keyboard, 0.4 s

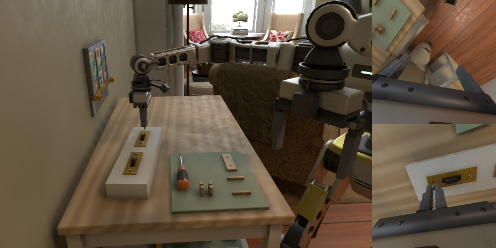R -152 390 949, 0 100 0, 0 0 -100, 8. L 205 234 423, 0 100 0, 59 0 -81, 110. Base. Camera 483, 0 39 92, 100 0 0

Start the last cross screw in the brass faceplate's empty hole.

R> f14 k2 x8
